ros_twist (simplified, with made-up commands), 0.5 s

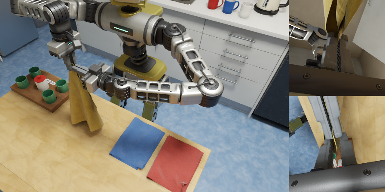R 378 -44 1162, 0 0 -100, 100 -1 0, 13. L 377 -20 1160, 0 -100 0, 100 0 0, 3. Base. Camera 807 524 1691, -60 -35 -72, -51 86 1

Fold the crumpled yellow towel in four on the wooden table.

right_twist: {linear: {x: 0.000, y: 0.000, z: 0.000}, angular: {x: 0.00, y: 0.00, z: 0.00}}
right_gripper: {position: 0.013}
left_twist: {linear: {x: 0.000, y: 0.000, z: 0.000}, angular: {x: 0.00, y: 0.00, z: 0.00}}
left_gripper: {position: 0.000}
cmd_vel: {linear: {x: 0.000, y: 0.000}, angular: {z: 0.000}}
